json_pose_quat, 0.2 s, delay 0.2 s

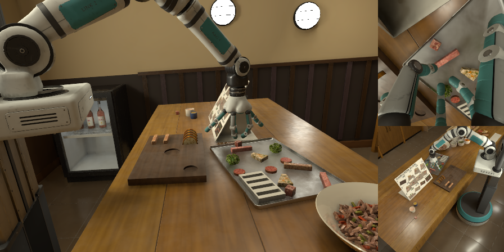R 676 108 83, 0 0 -100, -14 -99 0, 34, tips 0 -25 147, 111 -36 130, 15 21 146, -15 20 146, -112 -36 130. Base. Camera 276 -684 402, 24 92 -30, 96 -27 -7
{"arm": {"position": [0.676, 0.108, 0.083], "rotation": [0.000, 0.997, -0.072, -0.002], "gripper": 0.034, "thumb": [0.000, -0.025, 0.147], "index": [0.111, -0.036, 0.130], "middle": [0.015, 0.021, 0.146], "ring": [-0.015, 0.020, 0.146], "little": [-0.112, -0.036, 0.130]}, "base": [0.000, 0.000, 0.000]}

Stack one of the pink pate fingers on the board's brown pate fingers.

{"arm": {"position": [0.676, 0.108, 0.076], "rotation": [0.000, 0.997, -0.072, 0.000], "thumb": [0.000, -0.024, 0.147], "index": [0.113, -0.037, 0.128], "middle": [0.014, 0.020, 0.146], "ring": [-0.014, 0.021, 0.146], "little": [-0.113, -0.036, 0.129]}}
